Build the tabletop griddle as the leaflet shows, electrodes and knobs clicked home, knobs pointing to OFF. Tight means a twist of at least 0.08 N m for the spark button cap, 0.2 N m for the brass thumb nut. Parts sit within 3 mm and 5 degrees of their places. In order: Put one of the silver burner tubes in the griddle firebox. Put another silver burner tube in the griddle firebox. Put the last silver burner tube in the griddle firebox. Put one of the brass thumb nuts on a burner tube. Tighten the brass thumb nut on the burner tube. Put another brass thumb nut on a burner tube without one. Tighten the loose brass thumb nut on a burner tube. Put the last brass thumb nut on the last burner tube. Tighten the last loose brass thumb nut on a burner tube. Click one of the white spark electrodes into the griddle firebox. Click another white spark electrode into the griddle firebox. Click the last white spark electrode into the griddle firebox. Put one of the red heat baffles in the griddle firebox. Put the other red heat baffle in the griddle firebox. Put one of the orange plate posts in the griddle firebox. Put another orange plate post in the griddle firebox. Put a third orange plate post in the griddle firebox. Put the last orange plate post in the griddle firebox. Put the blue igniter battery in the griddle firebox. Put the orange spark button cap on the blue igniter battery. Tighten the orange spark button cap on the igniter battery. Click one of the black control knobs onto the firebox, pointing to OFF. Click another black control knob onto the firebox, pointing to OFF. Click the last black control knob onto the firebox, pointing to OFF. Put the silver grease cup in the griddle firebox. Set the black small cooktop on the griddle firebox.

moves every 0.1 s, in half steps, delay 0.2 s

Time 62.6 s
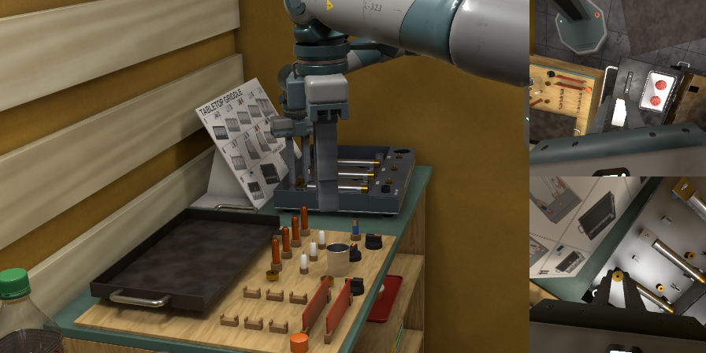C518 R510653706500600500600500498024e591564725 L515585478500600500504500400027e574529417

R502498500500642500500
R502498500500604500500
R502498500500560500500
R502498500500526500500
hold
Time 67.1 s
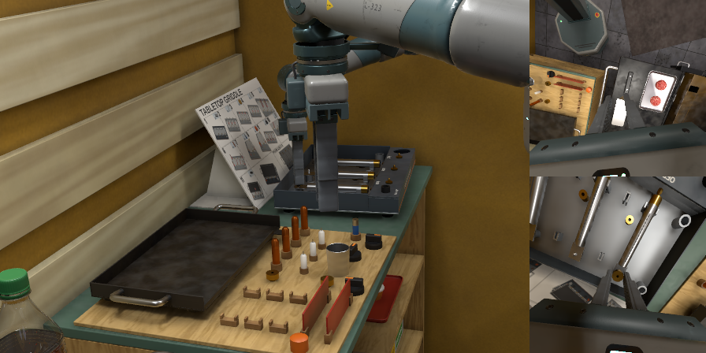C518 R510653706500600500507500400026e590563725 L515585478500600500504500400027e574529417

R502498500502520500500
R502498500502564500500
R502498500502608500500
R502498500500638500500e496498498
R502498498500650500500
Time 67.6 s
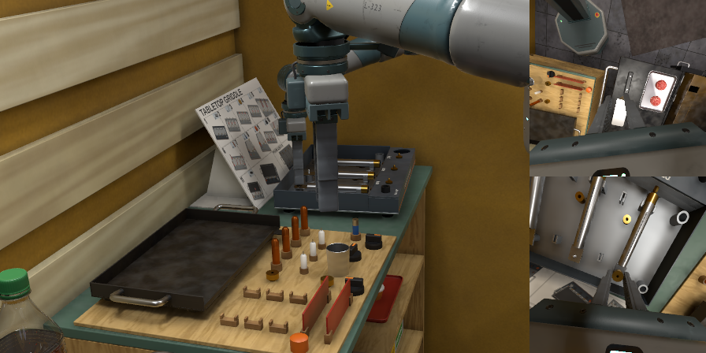C518 R510653706500600500482500402026e590563725 L515585478500600500504500400027e574529417

R502498498500652500500
R502498498500654500500
R502498498500654500500
R502498498500654500500
R502498498500654500500e496500498
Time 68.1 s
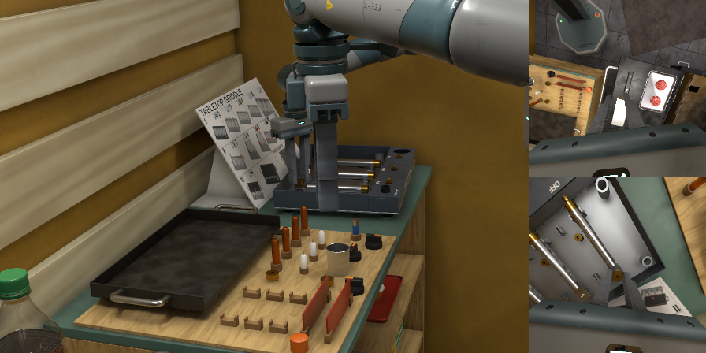C518 R510653706500600500406500466026e591563725 L515585478500600500504500400027e574529417

R502498498500654500500
R502498498500654500500
R502498498500654500500
R502498498500654500500
R502498498500654500500e496500498
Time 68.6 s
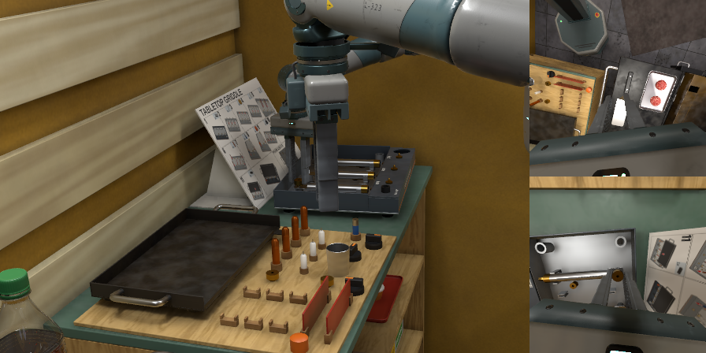C518 R510653706500600500424500565026e591563725 L515585478500600500504500400027e574529417

R502498498500654500500
R502498498500654500500
R502498498500654500500
R502498500500654500500
R502498500500654500500e496500498
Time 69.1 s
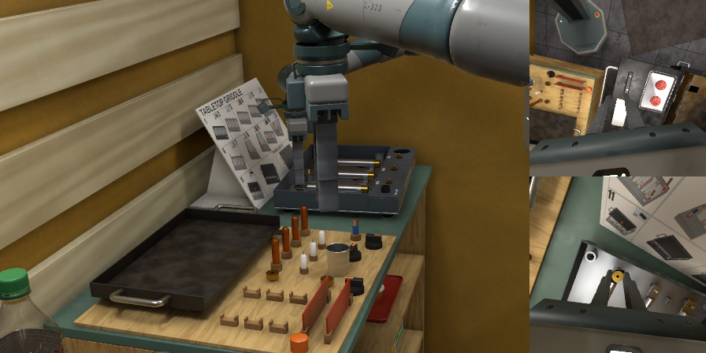C518 R510653706500600500509500600026e591563725 L515585478500600500504500400027e574529417

R502498500500654500500
R502498500500654500500
R502498500500654500500
R502498500500654500500
R502498500500654500500e496500498
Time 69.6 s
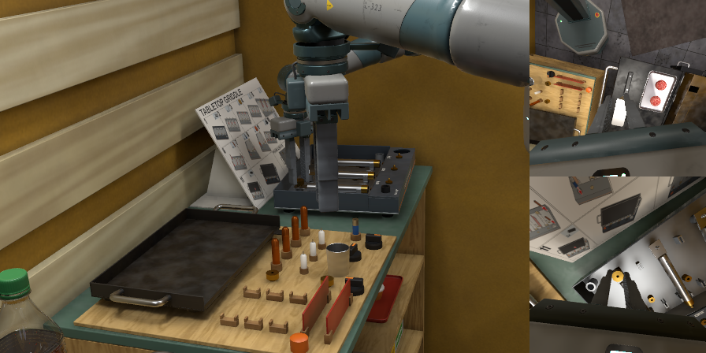C518 R510653706500600500595500531026e591564725 L515585478500600500504500400027e574529417

R502498500500654500500
R502498500500654500500
R502498500500644500500
R502498500500606500500
R502498500500564500500
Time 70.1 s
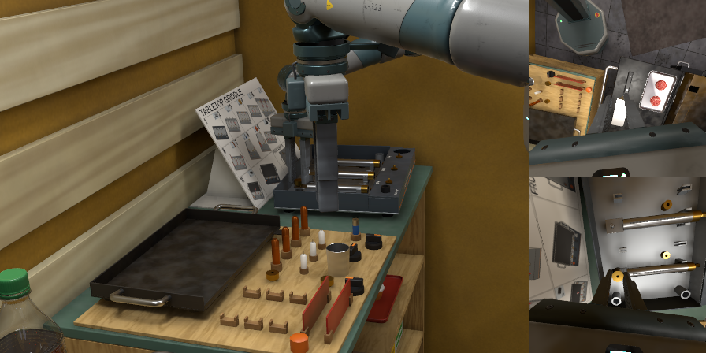C518 R510653706500600500574500433026e591564725 L515585478500600500504500400027e574529417

hold
hold
hold
hold
R502498500500502500510
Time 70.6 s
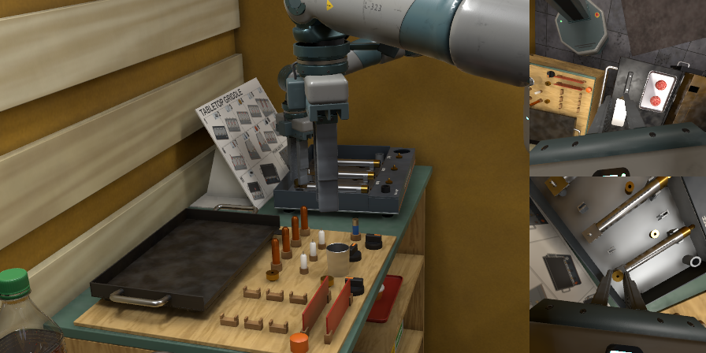C518 R510653706500600500553500415026e591564725 L515585478500600500504500400027e574529417

R502498500500500500509
hold
R502496498500470500500
R502496498500426500500e490498497
R502496498502384500500
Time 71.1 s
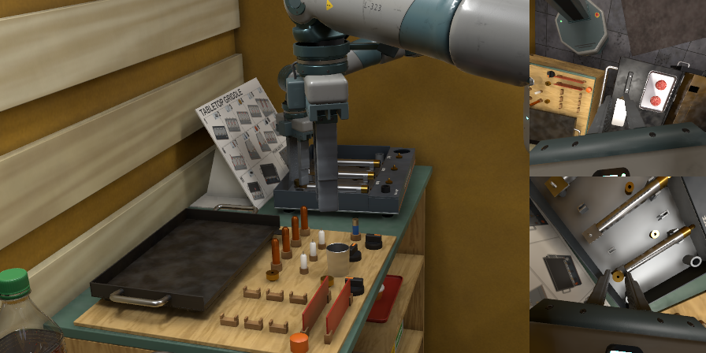C518 R510653706500600500555500416035e591564725 L515585478500600500504500400027e574529417

R502498498502362500500
R502498498500352500500
R504498498500350500500
R502498498500348500500e496498498
R502496498500348500500
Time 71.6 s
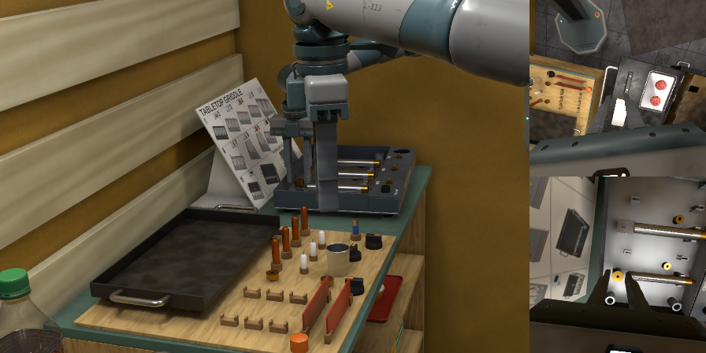C518 R510653706500600500599500490035e591564724 L515585478500600500504500400027e574529417

R502496498500348500500
R502498500500348500500
R502498500500348500500
R502498500500348500500e494494498
R502498500500348500500
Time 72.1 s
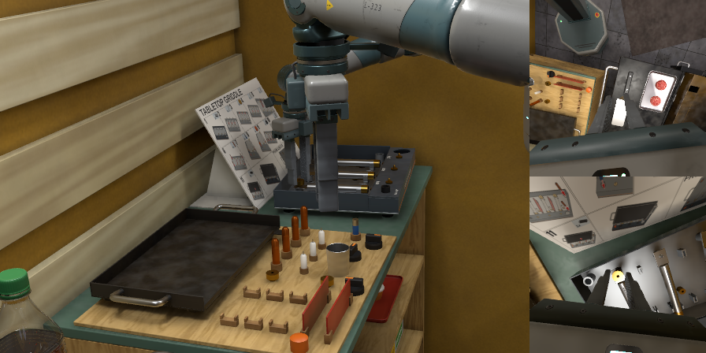C518 R510653706500600500559500581035e591564724 L515585478500600500504500400027e574529417

R502496498500348500500
R502496498500348500500
R502498498500348500500
R502498500500348500500
R502498500500348500500
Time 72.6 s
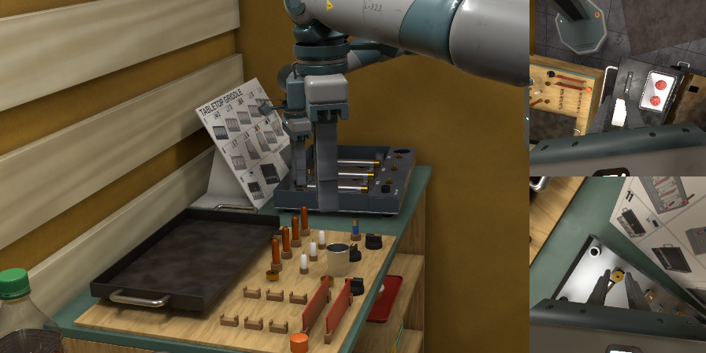C518 R510653706500600500469500595035e590563724 L515585478500600500504500400027e574529417

R502498500500348500500
R502498498500348500500e496498498
R502498498500348500500
R502496498500348500500
R502496500500348500500
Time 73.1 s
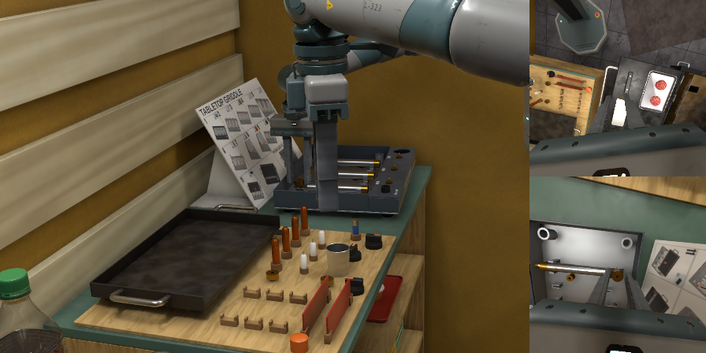C518 R510653706500600500401500510035e591563725 L515585478500600500504500400027e574529417

R502498500500348500500
R502498500500348500500e490498497
R504498498500348500500
R502496498502348500500
R502496498502362500500
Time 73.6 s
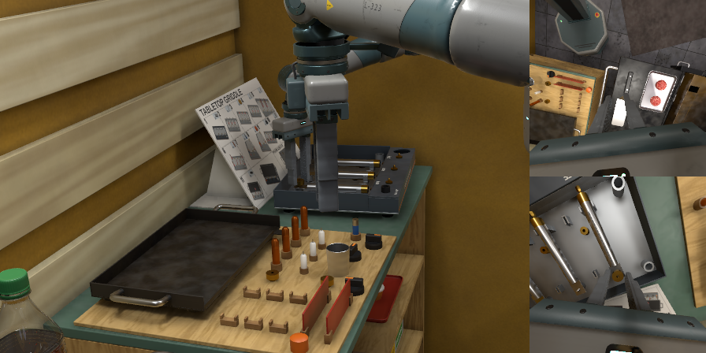C518 R510653706500600500433500426035e591563725 L515585478500600500504500400027e574529417

R502498500502394500500
R502498500500430500465
hold
hold
hold
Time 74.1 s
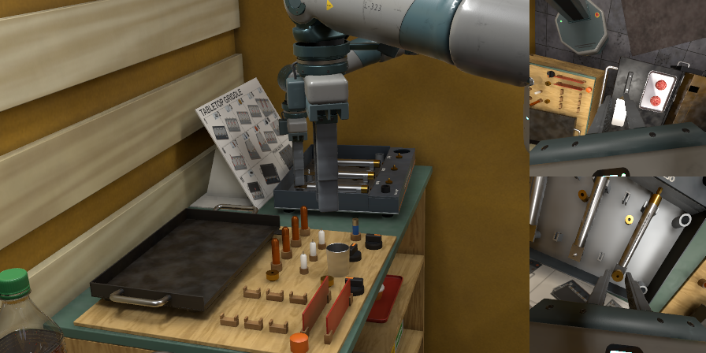C518 R510653706500600500507500400026e591563725 L515585478500600500504500400027e574529417

R502498498500516500500
R502498498500560500500
R502498498500604500500
R502498498500636500500e496498498
R502498498500648500500
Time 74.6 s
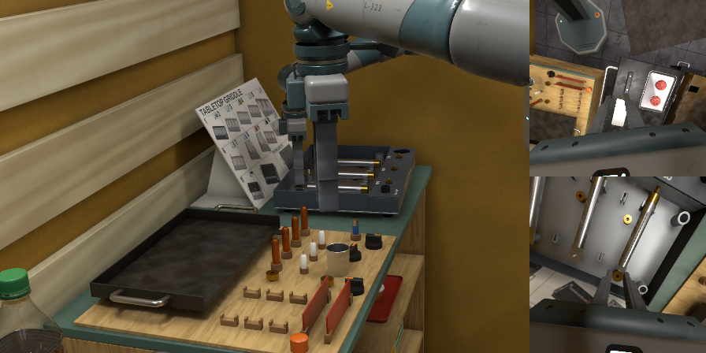C518 R510653706500600500484500401026e591563725 L515585478500600500504500400027e574529417

R502498498500652500500
R502498498500654500500
R502498498500654500500
R502498498500654500500e496498498
R502498498500654500500
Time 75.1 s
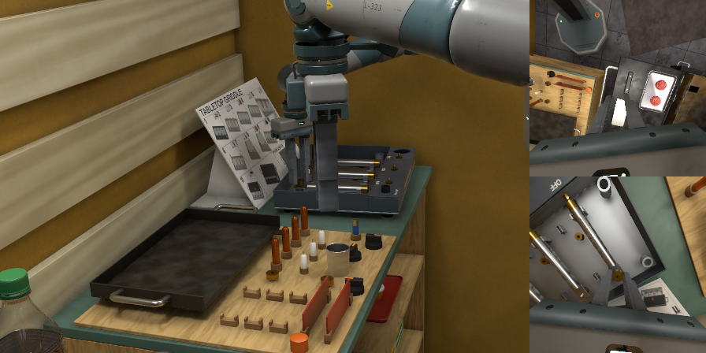C518 R510653706500600500407500464026e590563725 L515585478500600500504500400027e574529417

R502498498500654500500
R502498498500654500500
R502498498500654500500
R502498498500654500500
R502498498500654502500
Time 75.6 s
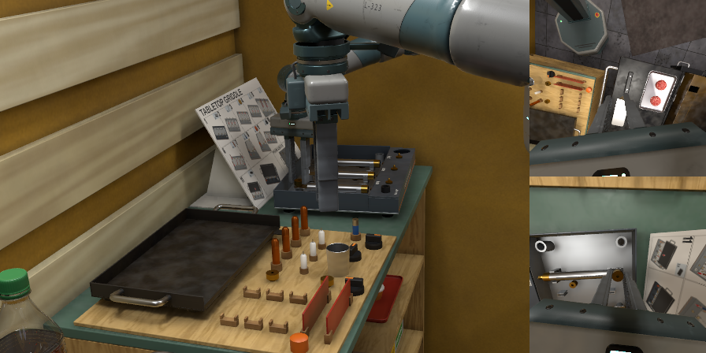C518 R510653706500600500423500563026e590563724 L515585478500600500504500400027e574529417

R502498498500654502500e494496498
R502498498500654502500
R502498498500654500500
R502498498500654500500
R502498498500654500500
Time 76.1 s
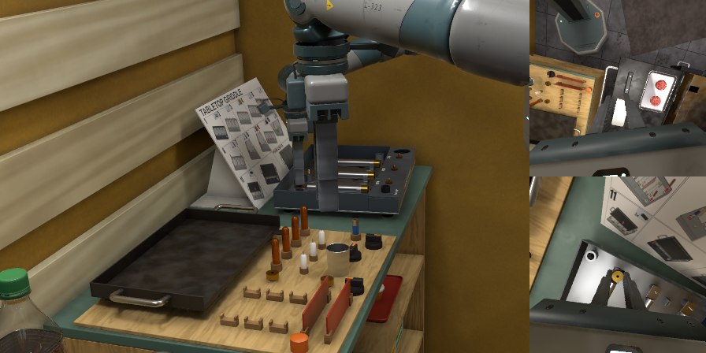C518 R510653706500600500507500600026e590563725 L515585478500600499504500400027e574529417

R502498498500654500500
R502498498500654500500
R502498500500654500500
R502498500500654500500e496500498
R502498500500654500500
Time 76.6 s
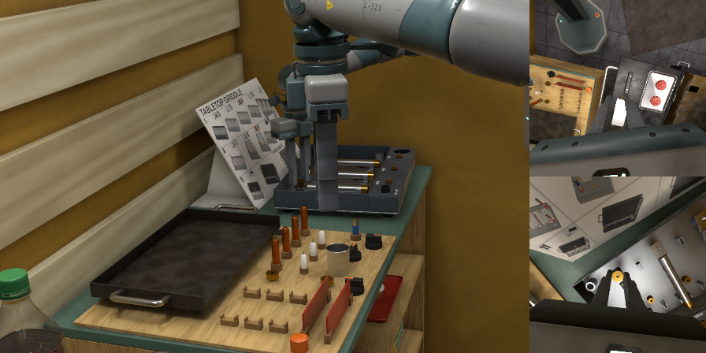C518 R510653706500600500594500533026e591564725 L515585478500600500504500400027e574529417

R502498500500654500500
R502498498500654500500
R502498498500646500500
R502498498500610500500
R502498498500568500500
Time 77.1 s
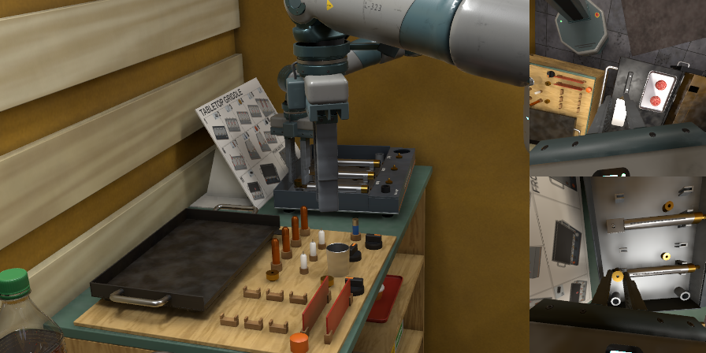C518 R510653706500600500575500434026e591564725 L515585478500600500504500400027e574529417

R502498498500532500500
hold
hold
hold
hold
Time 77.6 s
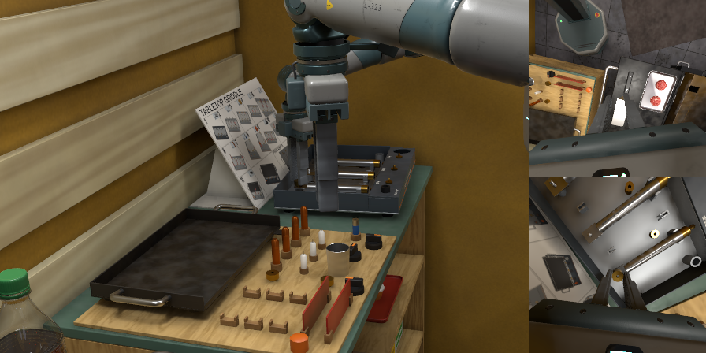C518 R510653706500600500552500415026e591564725 L515585478500600500504500400027e574529417

R502498500500500500510
R502498500500500500509
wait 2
R502496498500492500500
R502496498500454500500e494492498
R502496498500412500500
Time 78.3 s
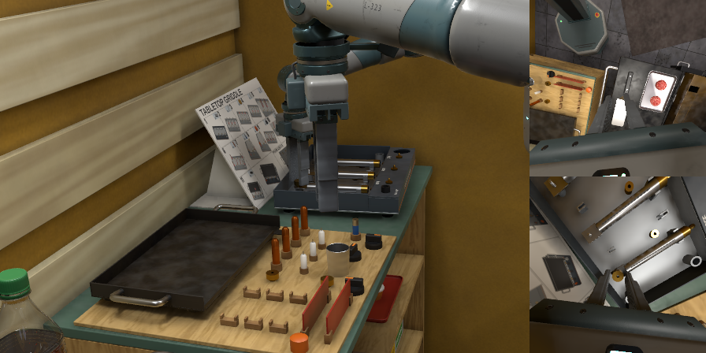C518 R510654706500600500553500415035e591564724 L515585478500600500504500400027e574529417

R502498500500376500500
R504498500500360500500
R502498500500354500500
R502498500500352502500
R502496500500352502500
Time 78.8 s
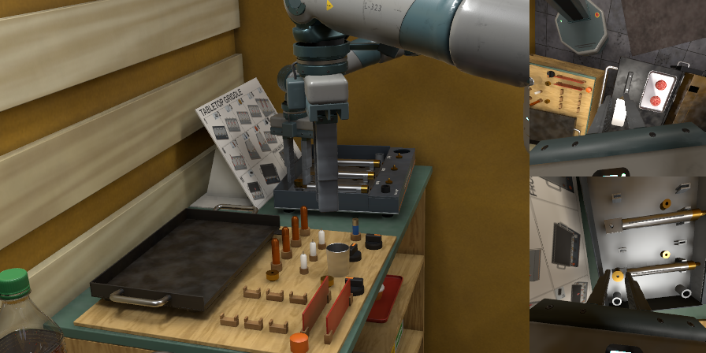C518 R510654706500600500594500466035e590563724 L515585478500600500504500400027e574529417

R502498498500352500500
R502498498500352500500e496494498
R502498498500352500500
R502496500500352500500
R502496500500352500500
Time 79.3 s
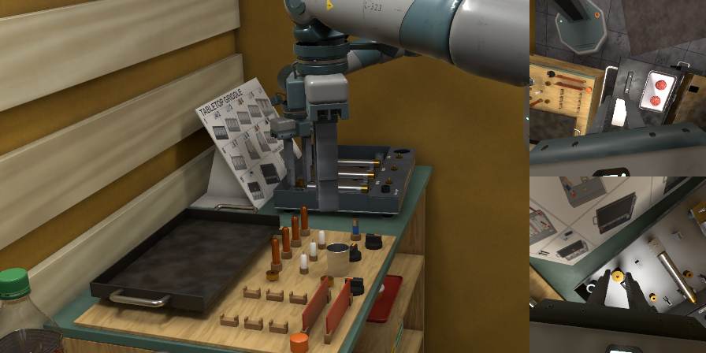C518 R510654706500600500578500562035e590563724 L515585478500600500504500400027e574529417

R502498500500352500500
R502498498500352500500
R502498498500352500500
R502498498500352500500
R502498498500352500500e496498498
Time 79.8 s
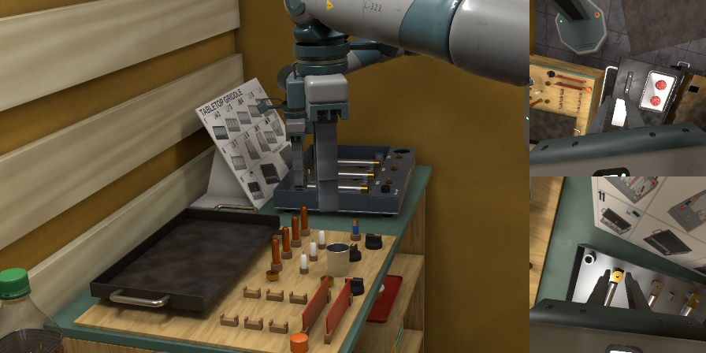C518 R510653706500600500498500600035e590563724 L515585478500600500504500400027e574529417

R502498500500352500500
R502496500500352500500
R502498500500358500500
R502498498500386500500
R504498498500422500465
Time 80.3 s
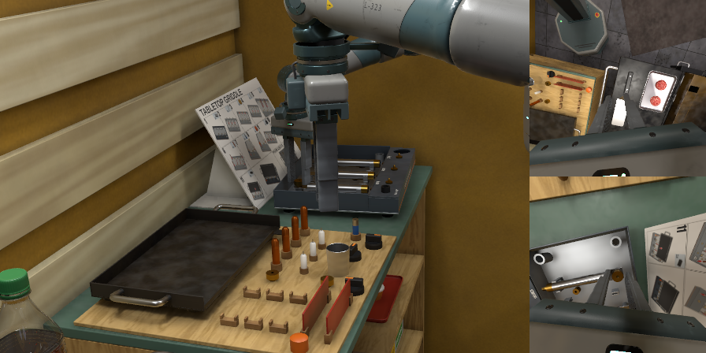C518 R510653706500600500409500542035e590563724 L515585478500600500504500400027e574529417

R502498498500456500500
R502498500
hold
R502498500500506500500
R502498500500548500500e496498498
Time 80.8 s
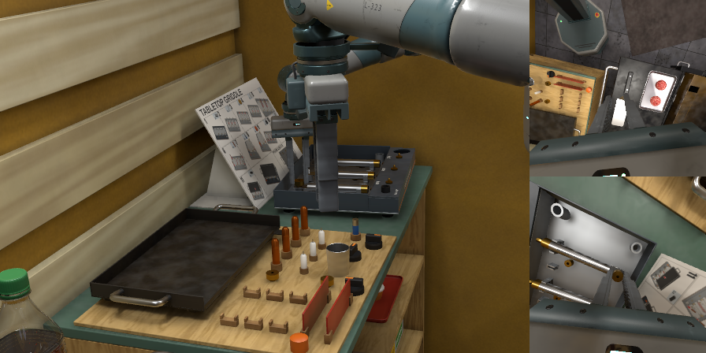C518 R510653706500600500400500498024e591563724 L515585478500600500504500400027e574529417

R502498500500594500500
R502498500500628500500
R502498500500644500500
R502498500500650500500e496500498
R502498500500654500500
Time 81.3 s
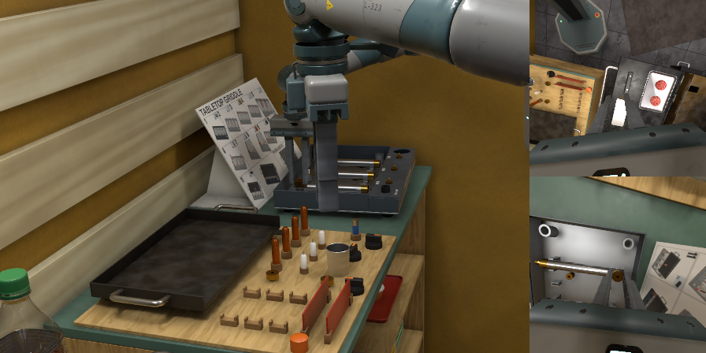C518 R510654706500600500411500545024e590563724 L515585478500600500504500400027e574529417

R502498500500654502500
R502498500500654502500
R502498500500654502500
R502498500500654500500e496498498
R502498500500638500500
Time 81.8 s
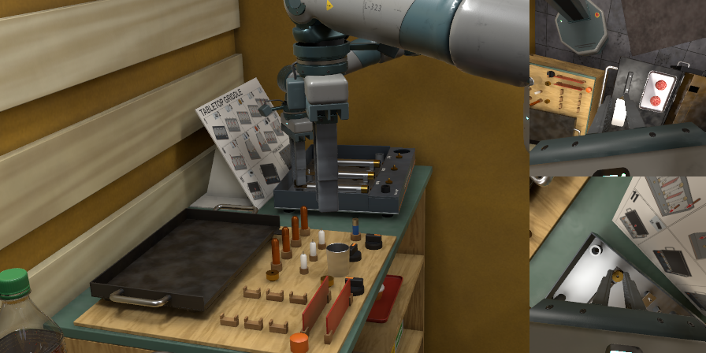C518 R510654706500600500495500600024e591564724 L515585478500600500504500400027e574529417

R502498498500610500500
R502498498500584500500
R502498498500564500500
R502498498500556500500
R502498498500552500500
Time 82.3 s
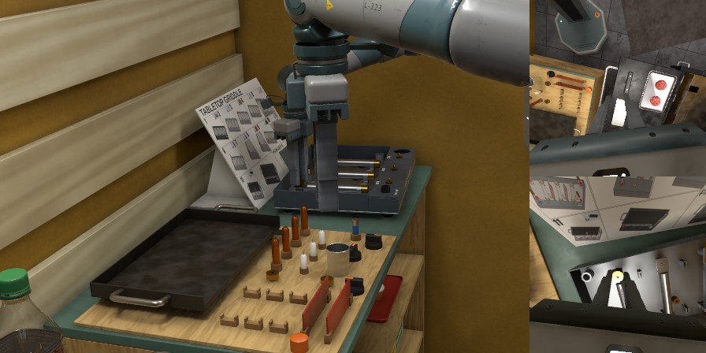C518 R510654706500600500569500572024e590563724 L515585478500600500504500400027e574529417

R502498498500552500500
R502498498500550500500
R502498498500546500500
R502498498500536500500
R502498498500528500500
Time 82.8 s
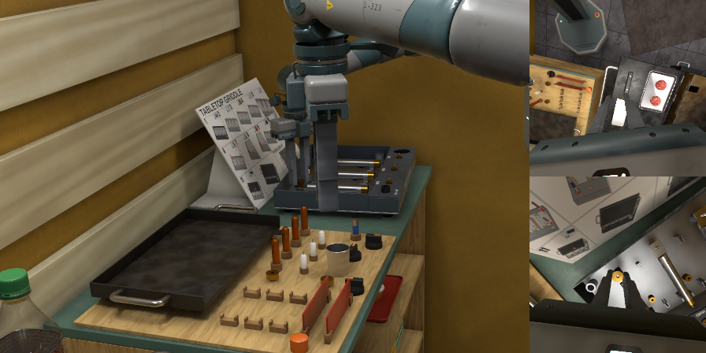C518 R510654706500600500589500546024e590564724 L515585478500600500504500400027e574529417

R502498498500494500500
hold
hold
hold
hold
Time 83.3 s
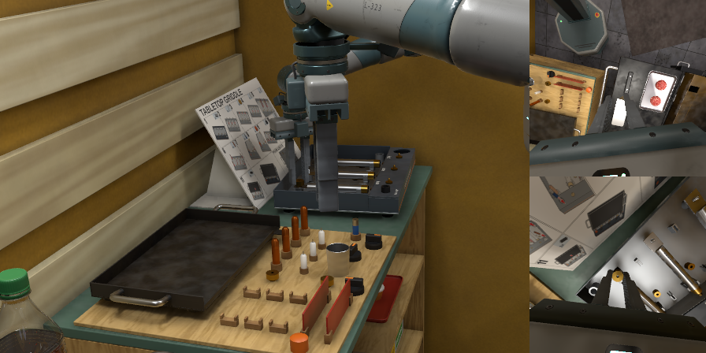C518 R510654706500600500593500536024e590564724 L515585478500600500504500400027e574529417

R502498500500520500500
R502498500500542500500
R502498500500544500500
hold
R502498498
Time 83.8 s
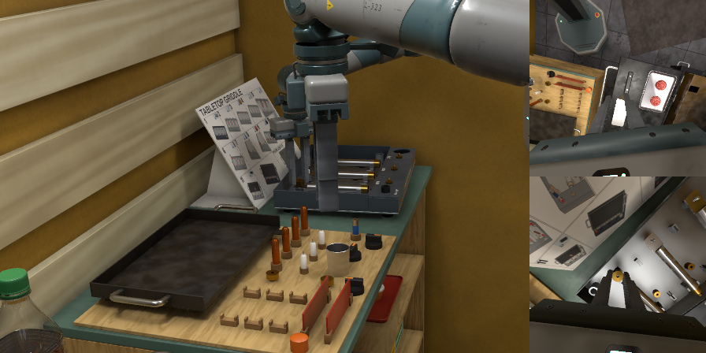C518 R510654706501600500596500527025e590564724 L515585478500600500504500400027e574529417

hold
hold
hold
R502498498500502502515
hold
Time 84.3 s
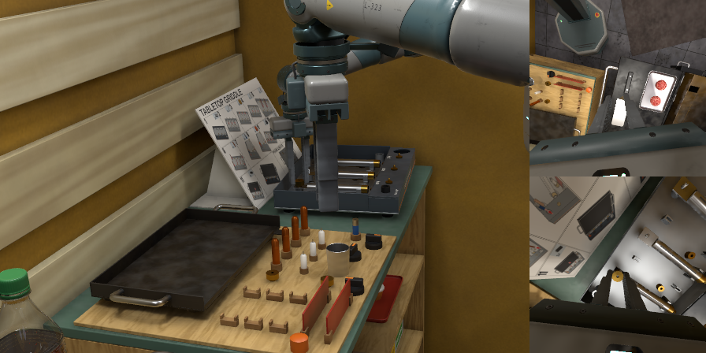C518 R510654706501600500598499519025e590564724 L515585478500600500504500400027e574529417

hold
R502498500500502500500
R502492500
R502480500
R502456494
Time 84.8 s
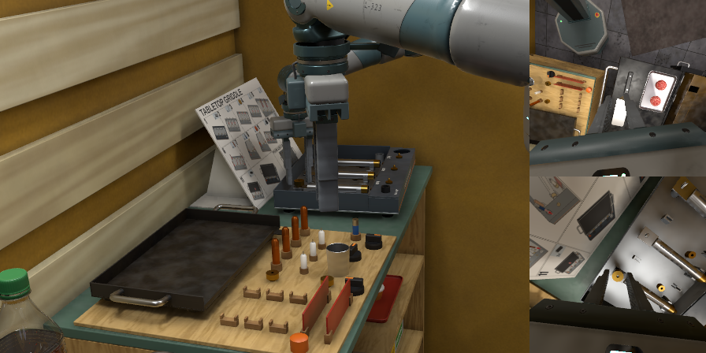C518 R510653706500600500598500518040e591564724 L515585478500600500504500400027e574529417

R501426484
R496412454500496500500
R491412412500490500500
R486430371500474500500e444490478
R483454343500454500500e425498468
